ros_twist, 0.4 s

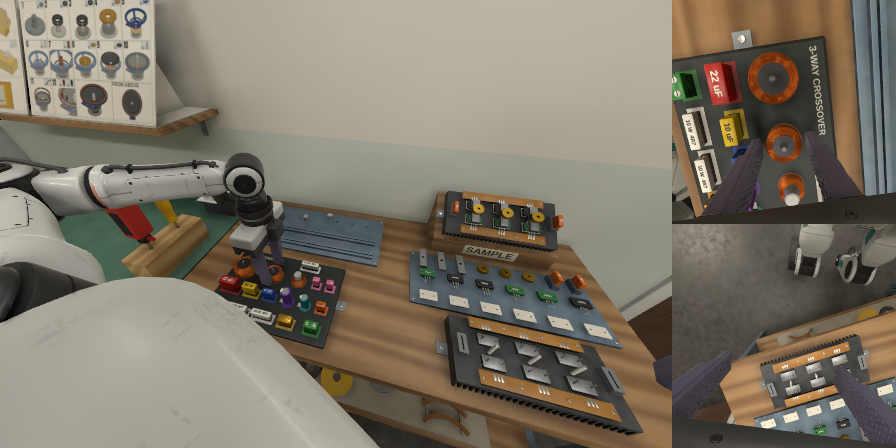R 392 -202 235, 0 0 -100, 0 100 0, 128. L 297 405 30, 0 0 -100, 90 44 0, 53. Base. Head 41 40. Camera 134 56 472, 58 50 -64, 66 -75 0

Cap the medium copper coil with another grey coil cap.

right_twist: {linear: {x: 0.000, y: 0.000, z: 0.000}, angular: {x: 0.00, y: 0.00, z: 0.00}}
right_gripper: {position: 0.128}
left_twist: {linear: {x: 0.103, y: 0.022, z: 0.116}, angular: {x: -0.01, y: 0.00, z: 0.92}}
left_gripper: {position: 0.032}
cmd_vel: {linear: {x: 0.000, y: 0.000}, angular: {z: 0.000}}
head: {pan: 0.00, tilt: 0.00}
